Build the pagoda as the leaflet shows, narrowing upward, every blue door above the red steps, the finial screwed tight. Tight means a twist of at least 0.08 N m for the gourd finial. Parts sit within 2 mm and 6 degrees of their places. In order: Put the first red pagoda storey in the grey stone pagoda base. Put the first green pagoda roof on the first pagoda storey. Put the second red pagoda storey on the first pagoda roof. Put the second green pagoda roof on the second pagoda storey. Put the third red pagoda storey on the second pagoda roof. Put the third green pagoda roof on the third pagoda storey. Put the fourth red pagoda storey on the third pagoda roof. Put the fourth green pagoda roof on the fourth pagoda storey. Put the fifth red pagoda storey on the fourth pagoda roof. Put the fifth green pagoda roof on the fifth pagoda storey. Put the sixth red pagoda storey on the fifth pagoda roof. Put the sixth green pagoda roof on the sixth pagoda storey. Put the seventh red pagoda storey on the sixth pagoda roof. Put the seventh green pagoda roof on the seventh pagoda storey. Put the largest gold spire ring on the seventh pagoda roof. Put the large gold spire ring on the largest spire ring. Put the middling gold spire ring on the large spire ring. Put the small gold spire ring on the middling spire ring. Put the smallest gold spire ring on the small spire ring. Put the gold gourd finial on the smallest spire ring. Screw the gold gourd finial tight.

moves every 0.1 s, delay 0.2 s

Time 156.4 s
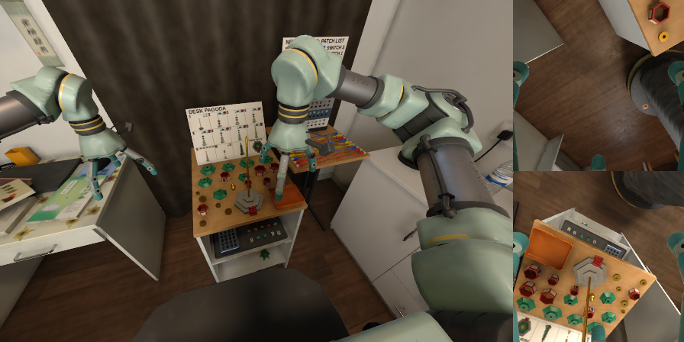C541 R516576329500600500403500475142t500418647i571541647m429541647e583537324 L398588339500600500597500525142t500582647i571459647m429459647e376538272

R501499499 L501499499
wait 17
R500497499t500501500i499500500m501500500 L501498497t500499500i499501500m501500500
R500491499t500509500i492496500m508496500 L506497489500503500500t500491500i492505500m508505500
R500483498t500512500i490494500m510494500 L514496479500506500500t500488500i490506500m510506500
R500472498t500511500i491494500m509494500 L524494465500512500500t500489500i490505500m510506500
R500464498t500507499i491495499m509495499 L533492453500518500500t500492500i490505500m509505500
R500464498t500506500i491495500m509495500 L539491444500524500500t500494500i490505500m510506500
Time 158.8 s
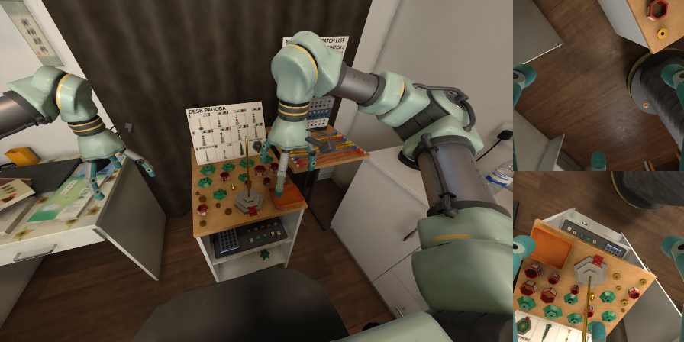C541 R516573329500600500403500476127t500429647i562536647m438536647e582534323 L401587335500600500598500521127t500572647i562464647m438464647e374537269

R501470498t500505500i491495500m509495500 L542491439500527500500t500495500i491506500m510505500
R501482499t500506500i490494500m510494500 L542491439500526500500t500495500i491506500m509505500
Rt500507500i490494500m510494500 L540492442499524499500t500493500i490506500m510506500
Rt500508500i490494500m510494500 L534493452499518499500t500492500i490506500m510506500
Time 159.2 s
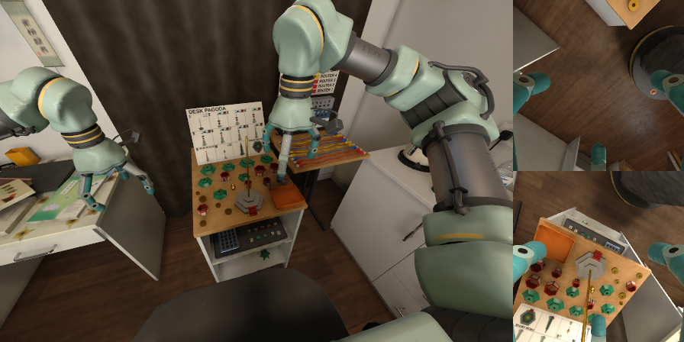C541 R516563329500600500403500475108t500436647i552530647m448530647e581528322 L412585320500600501600500498106t500564647i552470647m448470647e370536264

Rt500508500i490494497m510494497 L526494463499512499500t500491500i490506497m510506498
Rt500508500i490494493m510494493 L515496478t500492499i490506492m510506492
Rt500508500i490494489m510494489 L507497489t500492500i490506489m510506489
Rt500509499i489494489m511494489 L502498497499500500500t500491498i490506489m510506488
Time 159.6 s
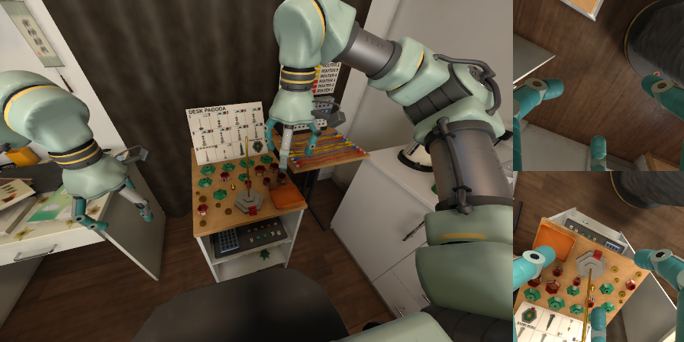C541 R516561329500600500403500475082t500445647i540523646m460523646e581526321 L424583303500600501597500474082t500555647i540477646m460477646e368535261

Rt500512493i490494493m510494493 L501499499t500488493i490505493m510506493
Rt500512490i491495497m509495497 Lt500488490i491505497m509505497
Rt500512488i491495499m509495499 Lt500488489i491505499m510505499
Rt500511492i490495499m510495499 Lt500490493i489506500m511506500
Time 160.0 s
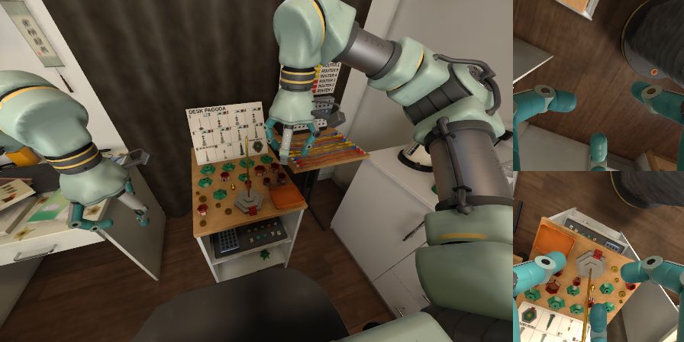C541 R516561329500600500403500475049t500460642i525514633m475514633e581526321 L425583300500600500596500473049t500540642i525486633m475486633e368534261

R501498498t500508496i495497499m505497499 L501498498t500492496i494504500m506504500
R501498497t500506499i496497500m504497500 L502497498t500494499i495503500m505503500
Rt500505500 Lt500495500i497502500
R501498498t500504500 Lt500496500
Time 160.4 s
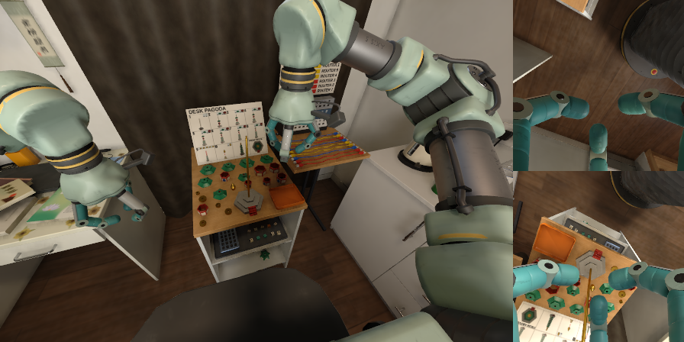C541 R516561329500600500403500475027t500472633i516509633m484509633e581526321 L425583300500600500596500473026t500528633i515491633m485491633e368535261

Rt500507500i499500500m501500500 Lt500493500
Lt500494500
Rt500505500 Lt500494500
Rt500501499i497498498m503498498 Lt500499499i499500499m501501499
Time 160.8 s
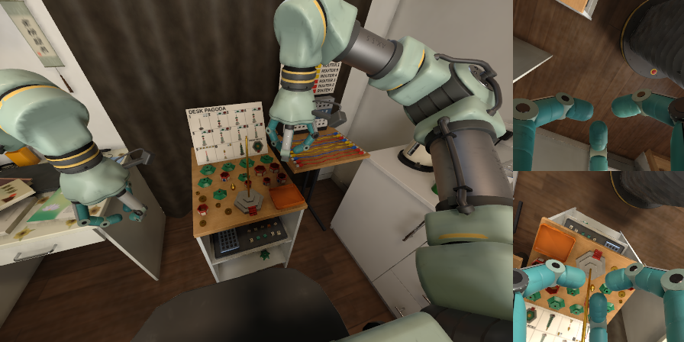C541 R516560329500600500403500475020t500479633i514508633m486508633e581526321 L426582300500600500596500473018t500521633i513493633m487493633e369534261

Rt500502500i500500499m500500499 Lt500497498i495503497m505503497 B503499501
Rt500501500i501500500m499500500 Lt500499499i498501499m502501499 B510497503
Ri501501501m499501501 Lt500496498i496502497m504502497 B521493506
Lt500498501i503499501m498499501 B532490510
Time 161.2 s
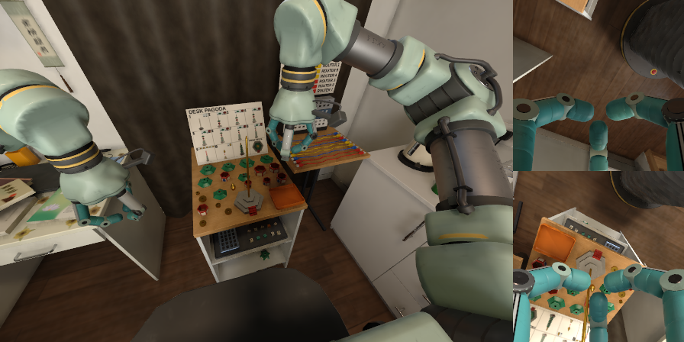C541 R516560329500600500403500475015t500483632i513507632m487507632e581526322 L426582300500600500596500473012t500516632i511494632m489494632e369534261

B542487513
Li503498502 B549485515
B552484515
B551484515
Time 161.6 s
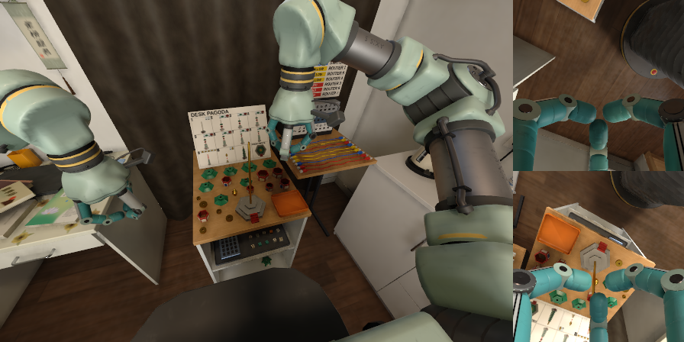C541 R515560330500600500403500476016t500484632i514508633m486508633e581526323 L426582301500600500596500473010t500514632i511494631m489494631e369535263

B547486514
L500498495 B541487513
B533490510
B522493506
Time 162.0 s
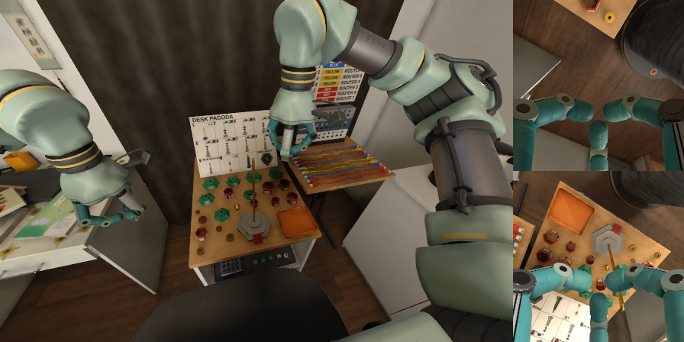C541 R516561329500600500403500475016t500484632i514508633m486508633e580526322 L426582300500600500596500473011t500514632i512493632m488493632e368534261

hold
hold
hold
hold
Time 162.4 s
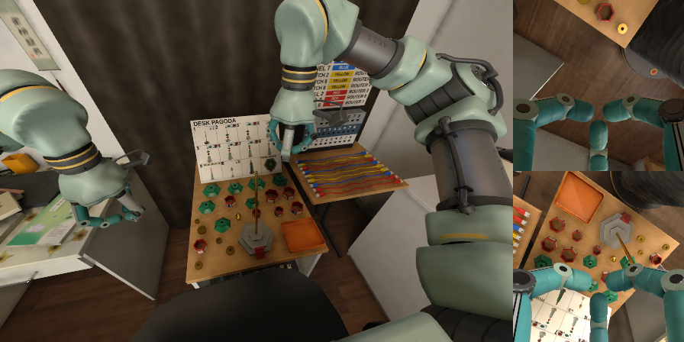C542 R516561328500600499403500475016t500484632i514508633m486508633e581526319 L426582299500600499596500473011t500514632i512493632m488493632e368534259

hold
hold
hold
hold
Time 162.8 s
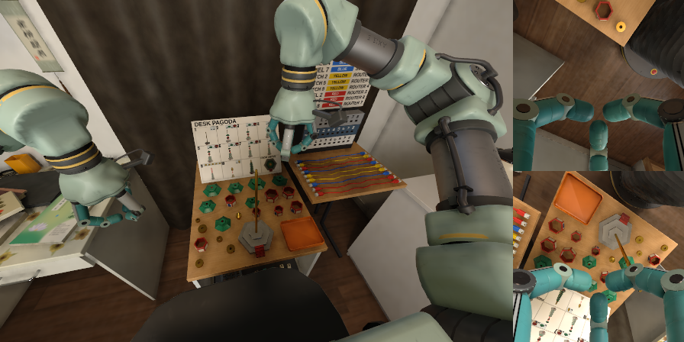C541 R516560329500600500403500475016t500484632i514508633m486508633e581526322 L426582300500600500596500473011t500514632i512493632m488493632e368534262

hold
hold
hold
hold
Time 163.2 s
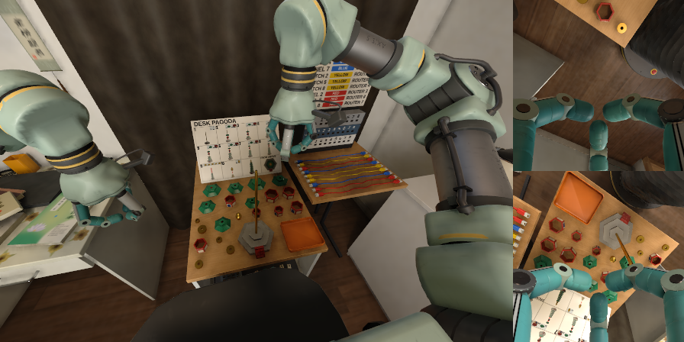C541 R516560329500600500403500475016t500484632i514508633m486508633e581526321 L426582300500600500596500473011t500514632i512493632m488493632e368534261

hold
R500507504500494501500
R499516509500487502500
R498527516499476503500
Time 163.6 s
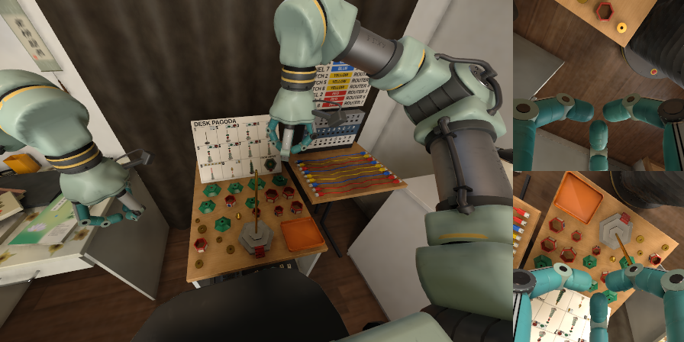C541 R516560329500600500403500475016t500484632i514508633m486508633e581526321 L426582300500600500596500473011t500514632i512493632m488493632e369534261

R498534521498467504500
R498538524497460504500
R497539525497456505500
R497537523496454504500
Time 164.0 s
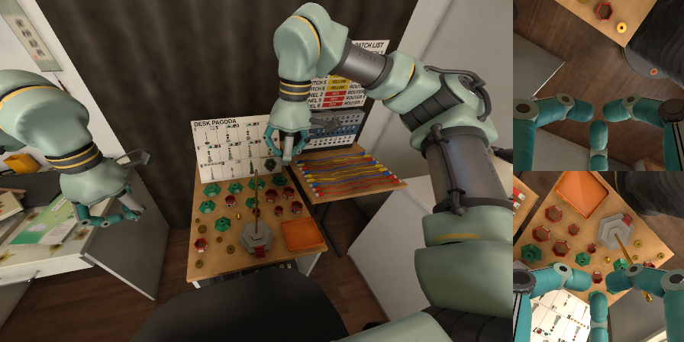C541 R515570335497600498414496449016t500484632i514508633m486508633e582533323 L426582300500600500596500473011t500514632i512493632m488493632e369534261

R497535522496452504500
R497534521495452503500
R496533521495451503500
R496533521494451502500
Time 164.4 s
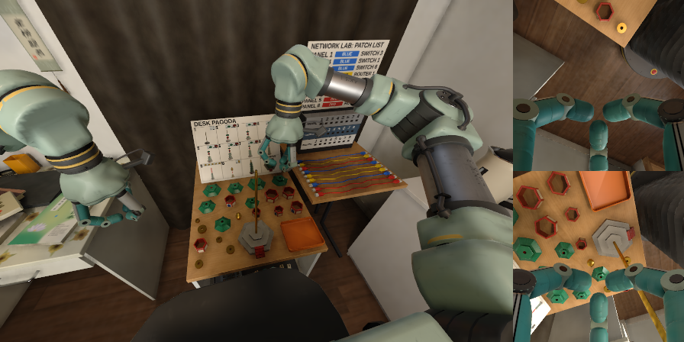C541 R514581342495599491447490416016t500484632i514508633m486508633e581537324 L426582300500600500596500473011t500514632i512493632m488493632e368534261

R496532520494451501500
R497532520494451500500
R496531519495451499500
R496531518495451498500
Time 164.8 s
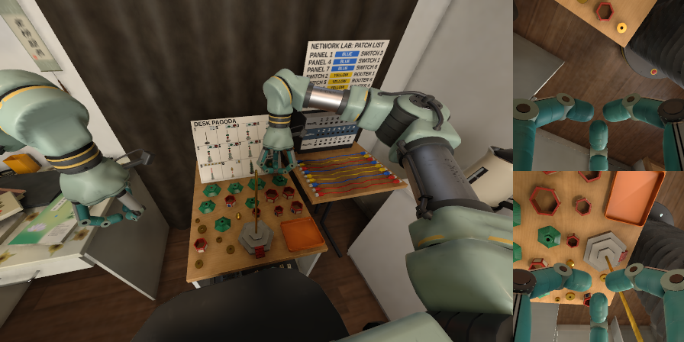C541 R512593349501598482501482402016t500484632i514508633m486508633e575540327 L426582300500600500596500473011t500514632i512493632m488493632e368534261

R496531518495451498500
R496532518496451497500
R496533518496451496500
R496535518497451495500
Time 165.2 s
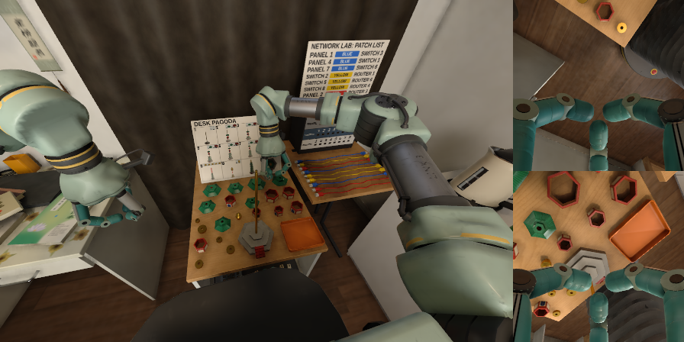C541 R511604356514597479553475419016t500484632i514508633m486508633e563540330 L426582300500600500596500473011t500514632i512493632m488493632e369534261

R497536518497452494500
R497538519498452494500
R497540519499453495500
R497542518500456495500
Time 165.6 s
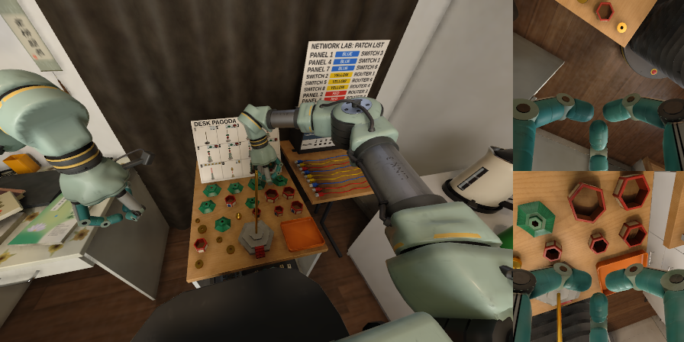C541 R510618364531594488589467468016t500484632i514508633m486508633e548544331 L426582300500600500596500473011t500514632i512493632m488493632e369534261

R497543516501460496500
R499540511501470496500
R499534505501480498500
R501522501501490499500
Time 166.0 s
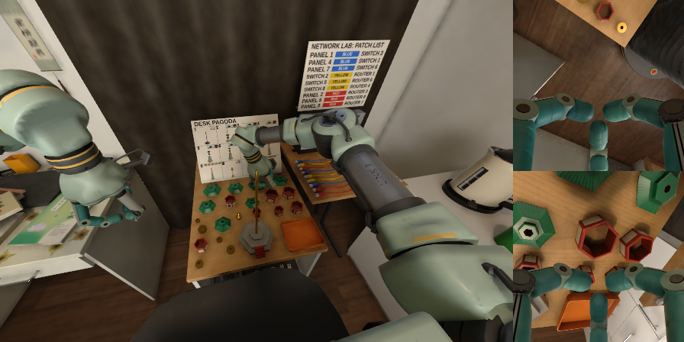C541 R509632371538592506591461515016t500484632i514508633m486508633e542552332 L426582300500600500596500473011t500514632i512493632m488493632e369534261

hold
hold
hold
hold
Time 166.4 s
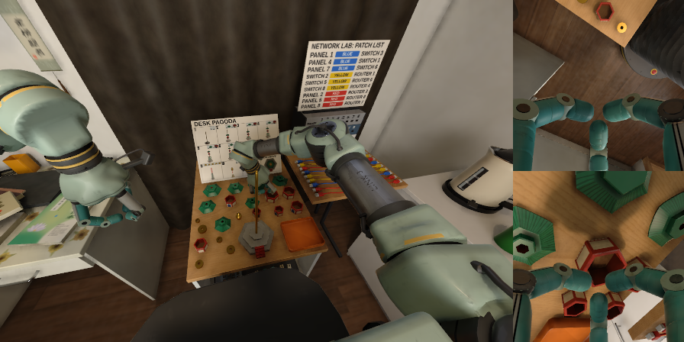C541 R509640372539592511588460527016t500484632i514508633m486508633e541555331 L426582300500600500596500473011t500514632i512493632m488493632e369534261

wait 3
R501498499
hold
hold
Ri502501505m498501505
Ri515508507m485508507
Ri516509507m484509507
Ri516509505m484509505
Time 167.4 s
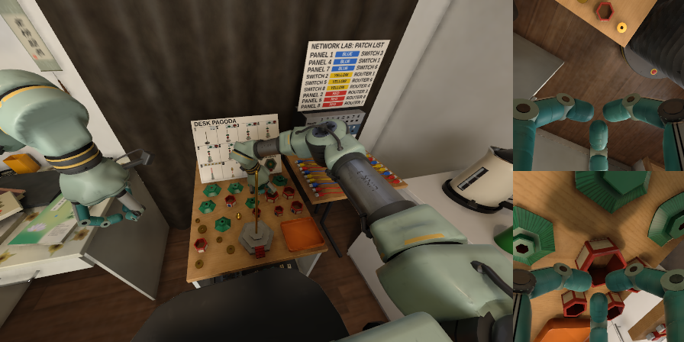C541 R509640372539592511588460526019t500484632i515509636m485509636e541555332 L426582300500600500596500473011t500514632i512493632m488493632e369534261

Ri511506504m489506504
Ri508504503m492504503
Ri506503503m494503503
Ri505503503m495503503
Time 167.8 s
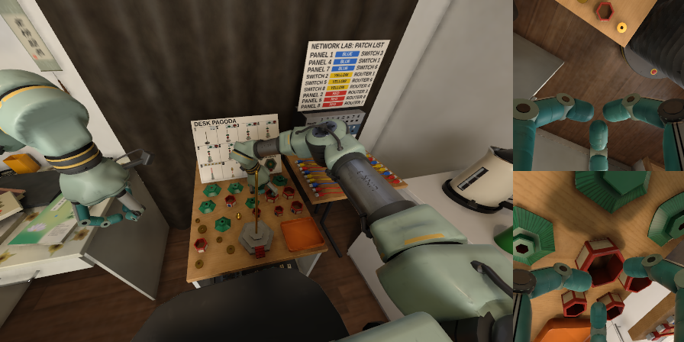C541 R509640372539592512588460526045t500484632i532519642m468519642e541555332 L426582300500600500596500473011t500514632i512493632m488493632e369534261

Ri504503503m496503503
hold
hold
hold
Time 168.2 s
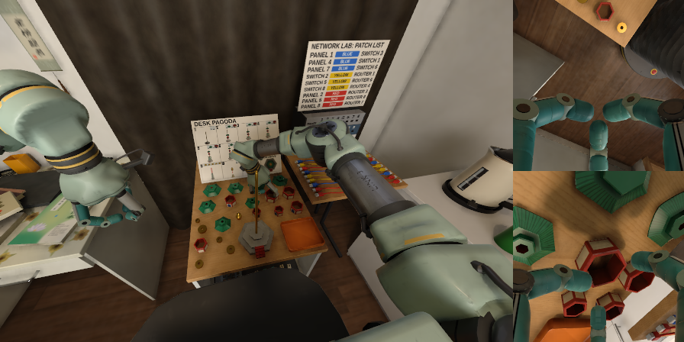C541 R509640372539592512588460526056t500484632i540523646m460523646e541555332 L426582300500600500596500473011t500514632i512493632m488493632e369534261

hold
R502504499
R503509499
R504517500e499518499
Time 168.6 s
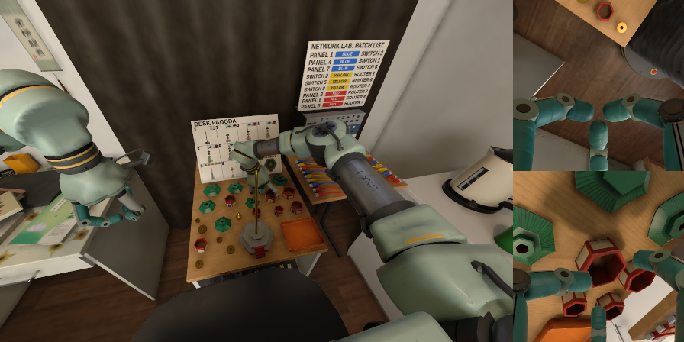C541 R509640372539592512588460526058t500484632i541524647m459524647e541555332 L426582300500600500596500473011t500514632i512493632m488493632e369534261

R504520500500499501500e498521500
R504519500e500520499
R503514500
R503507499500500500500
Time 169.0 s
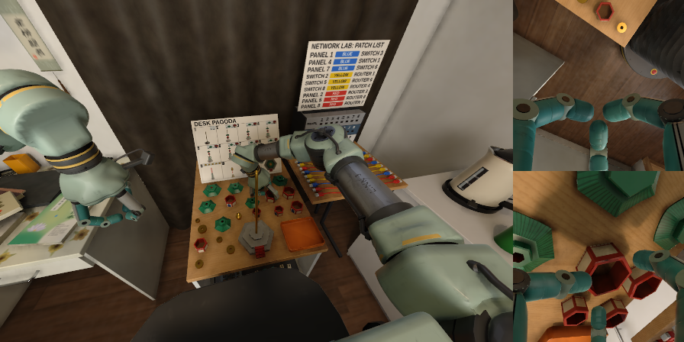C541 R510645372538592511588460527058t500484632i541524647m459524647e542560331 L426582300500600500596500473011t500514632i512493632m488493632e369534261

R502503499
hold
hold
hold
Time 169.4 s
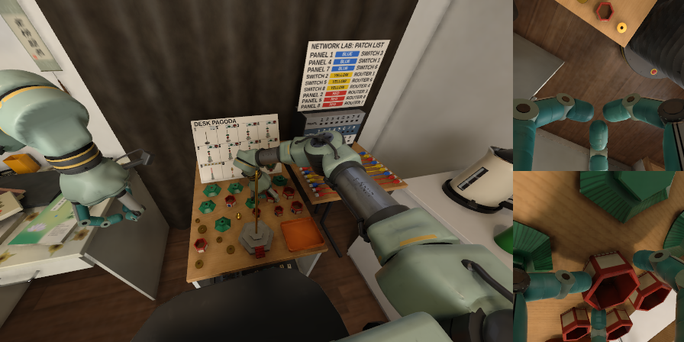C541 R510648372538592511588460527058t500484632i541524647m459524647e542562331 L426582300500600500596500473011t500514632i512493632m488493632e369534261

Ri493495500m507495500
hold
Ri493496499m507496499
Ri492496499m508496499
Ri490496498m510496498
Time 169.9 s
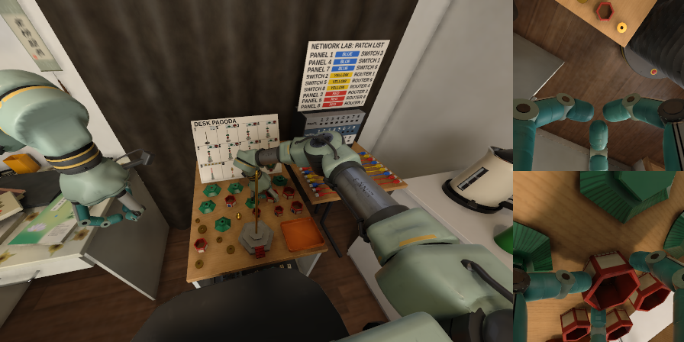C541 R511649372538592511588460527052t500484633i537521647m463521647e542562331 L426582300500600500596500473011t500514632i512493632m488493632e369534261

Ri490497498
Ri490498498m510497498
Ri489498498m511498498
Ri489499498
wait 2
R501493499
R501484498
R500467495
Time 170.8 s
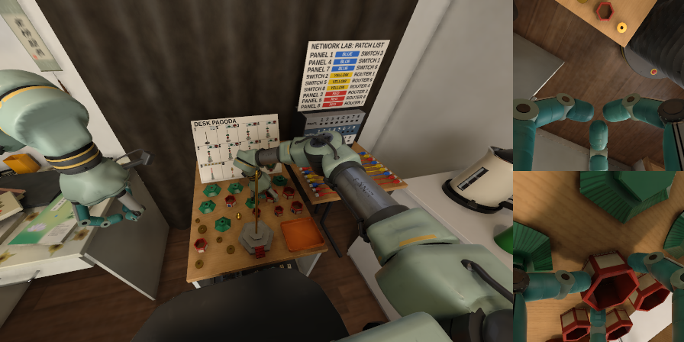C541 R510649372538592511588460527051t500483633i536521647m464520647e542562331 L426582300500600500596500473011t500514632i512493632m488493632e369534261

R498452491
R495437485500503500500
R493430479500507500500
R491428475500517500500
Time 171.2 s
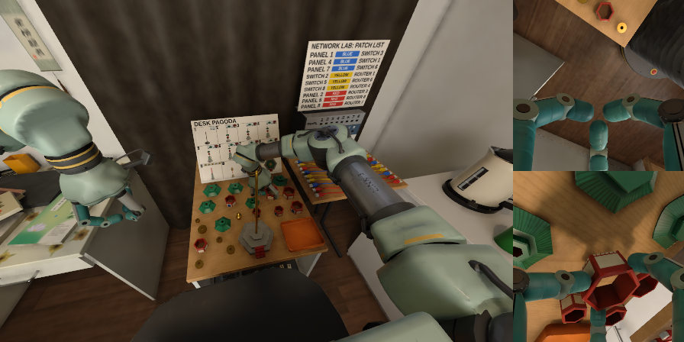C541 R510640371538592512588460527051t500483633i536521647m464520647e544556332 L426582300500600500596500473011t500514632i512493632m488493632e369534260

R491431475500526500500
R490434476499534500500
R491437477499538500500
R491440478499541500500
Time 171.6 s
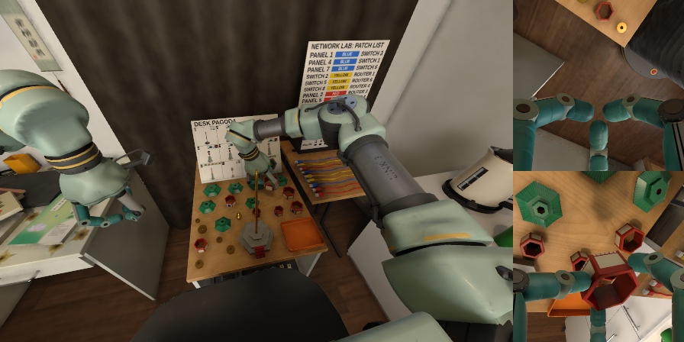C541 R507614363539592504591461509051t500483633i536521647m464520647e544536330 L426582300500600500596500473011t500514632i512493632m488493632e369534261

R493442478500542500500
R494443478500543500500
R495443477500543499500
R496444476499542499500e504481493
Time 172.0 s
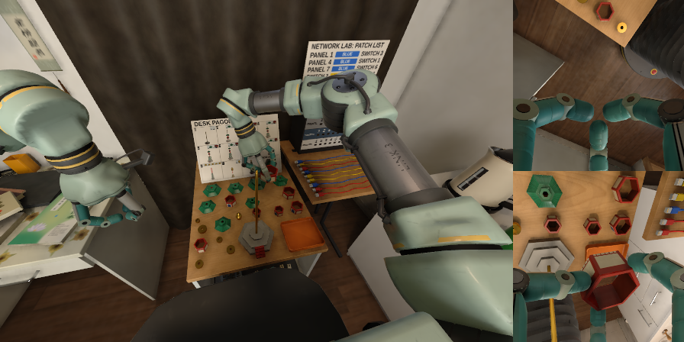C541 R504594355536592485585461466051t500483633i536521647m464520647e542526327 L426582300500600500596500473011t500514632i512493632m488493632e369534261

R496444474499542500500
R495444471499541500500
R495445468500539500500
R493452461500535500500
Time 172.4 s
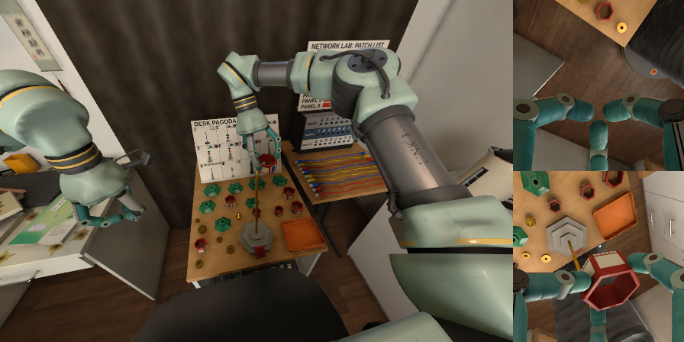C541 R502578348527592471563460433051t500483633i536521647m464520647e545521325 L426582300500600500596500473011t500514632i512493632m488493632e369534261

R491464457500530500500
R492485462499521500500
R494503473499512500500
R497510486
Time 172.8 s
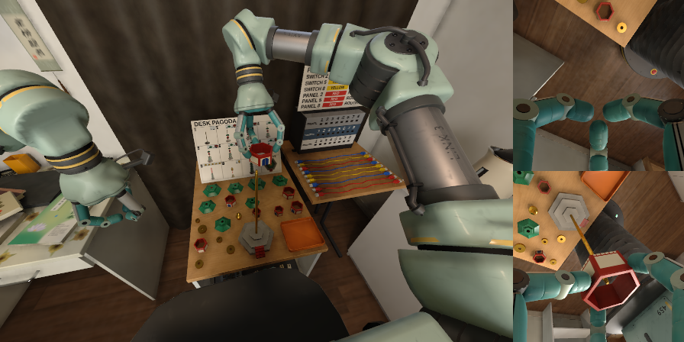C541 R498561336512592463529461413051t500483633i536521647m464520647e552516323 L426582300500600500596500473011t500514632i512493632m488493632e369534261

hold
hold
hold
R501499498
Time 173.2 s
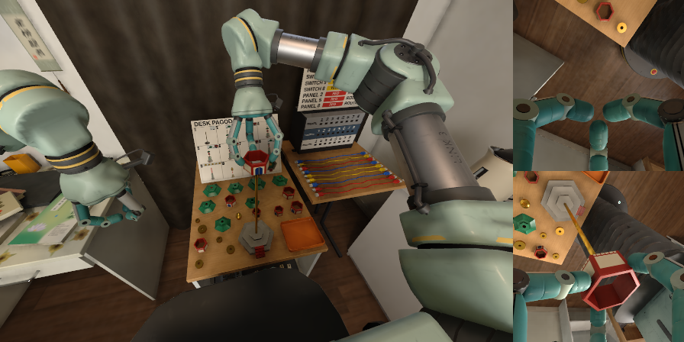C541 R497562329508592461520460410051t500483633i536521647m464520647e556520324 L426582300500600500596500473011t500514632i512493632m488493632e369534261

R501501498
R501509498
R501520499
R501538499501499501500
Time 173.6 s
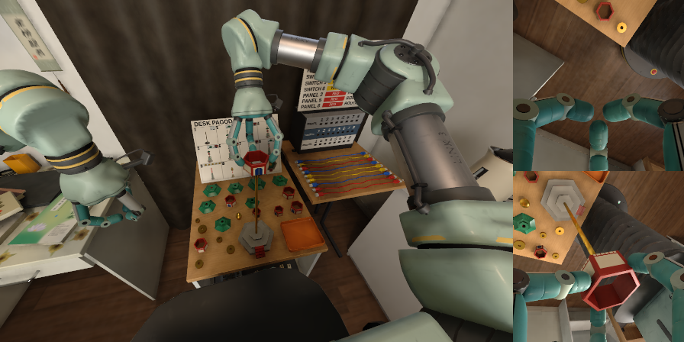C541 R496563329508592461520460410051t500483633i536521647m464520647e556520325 L426582300500600500596500473011t500514632i512493632m488493632e369534261

R502552499
R502565498
R502570498
R501573498
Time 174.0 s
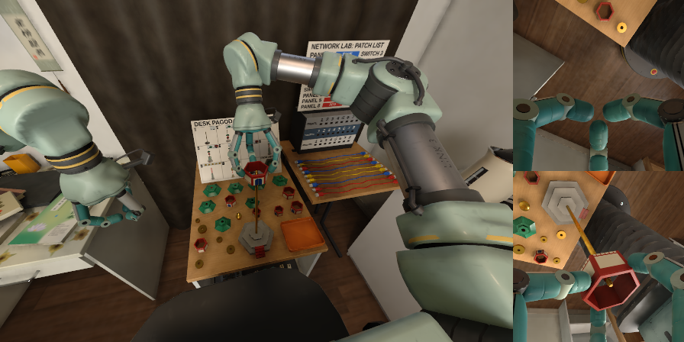C541 R496573329508592462521461410051t500483633i536521647m464520647e558528327 L426582300500600500596500473011t500514632i512493632m488493632e369534261

R501574499
R501574499
R501574499
R501574498
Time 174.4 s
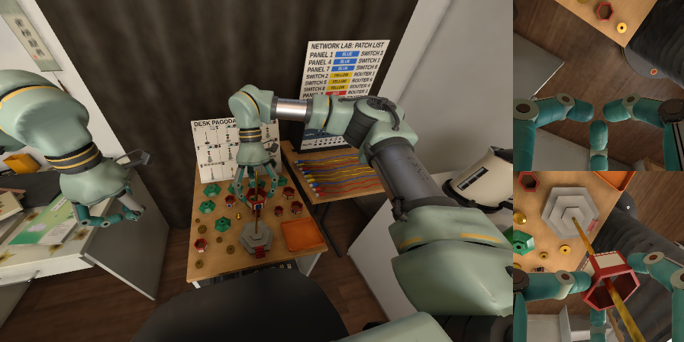C541 R497598329508592462521461410051t500483633i536521647m464520647e559544331 L426582300500600500596500473011t500514632i512493632m488493632e369534261

R501573498e495550499
R500565499e495546497
R500553499
R501536499
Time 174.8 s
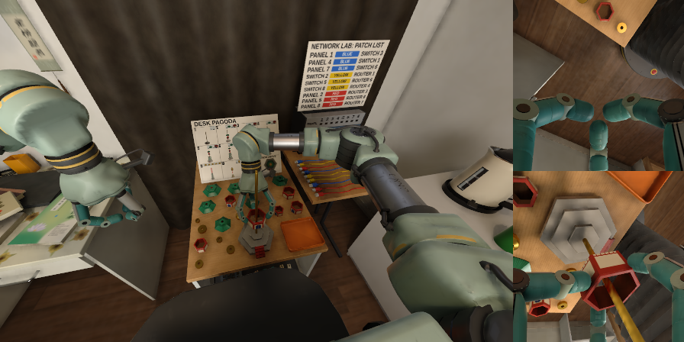C541 R497624329508592462521461410051t500483633i536521647m464520647e559561331 L426582300500600500596500473011t500514632i512493632m488493632e369534261

R501523499
R501513499
R501508499501500500500
R501507499
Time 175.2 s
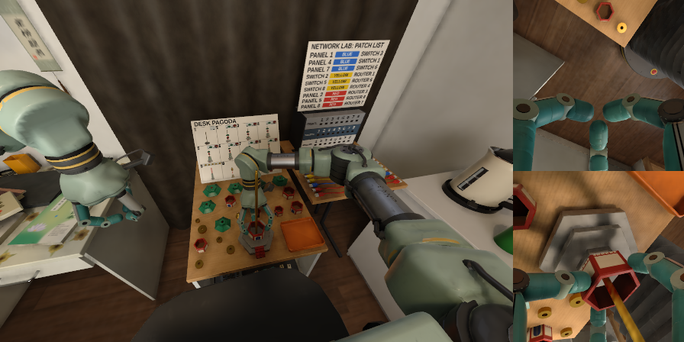C541 R497640329508592462521461410051t500483633i536521647m464520647e558572330 L426582300500600500596500473011t500514632i512493632m488493632e369534261

R501506499
R501504499
hold
hold
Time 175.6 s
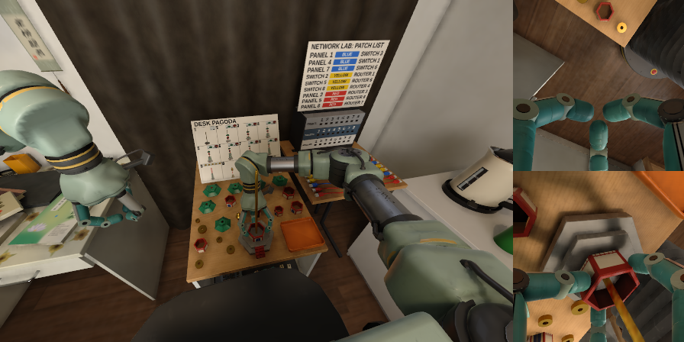C541 R497642329508592462521462410051t500483633i535521647m464520647e558573330 L426582300500600500596500473011t500514632i512493632m488493632e369534261

Rt500500501i507504500m493504500
Rt500500501i508505500m492504500
Rt500500499i509505500m491505500
Rt500500499i504502500m496502500
Ri499499500m501500500
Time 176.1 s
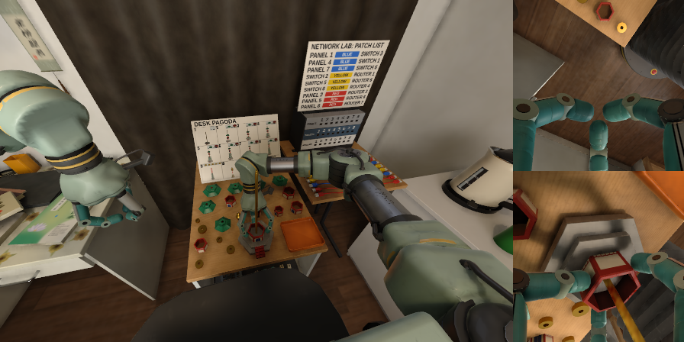C541 R497643329508592462521461410059t500483633i541525647m459524647e558573330 L426583300500600500596500473011t500514632i512493632m488493632e369534261

Ri497498500m503498500
hold
Rm502499500
Rt500501500
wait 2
R500489502
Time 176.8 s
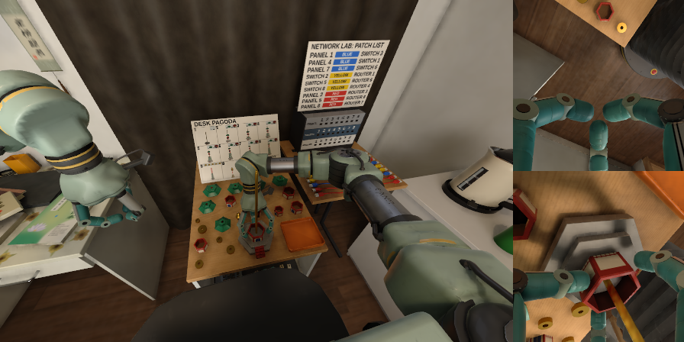C541 R497643329508592462521461410059t500482633i540525647m459523647e558573330 L426582300500600500596500473011t500514632i512493632m488493632e369534261

R499479508
R495471524
R492471540500502500500
R492477554500509500500i500499500
R495484559500518500500
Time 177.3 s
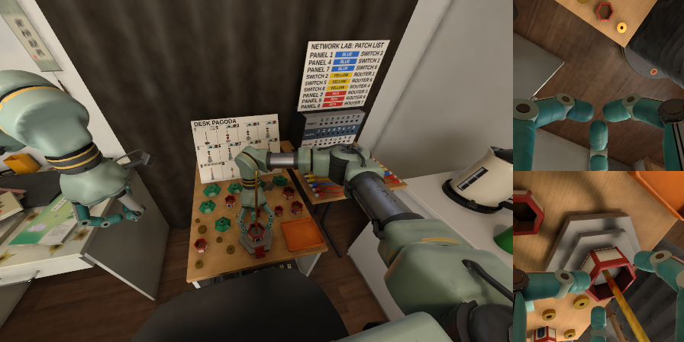C541 R496638332508592462521461410059t500483633i540525647m459523647e557570331 L426582300500600500596500473011t500514632i512493632m488493632e369534261

R499490556500530500500
R502494549500538500500i500499500
R505495543499544500500
R506497538499546500500
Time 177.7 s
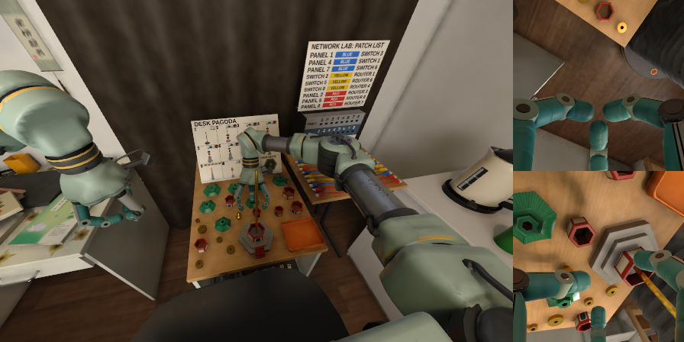C541 R494632351502592461505461408059t500483633i541524647m459523647e549564331 L426583300500600500596500473011t500514632i512493632m488493632e369534261

R507497536500547500500
R508497533500547501500
R509497532500547501500
R510496532500547501500
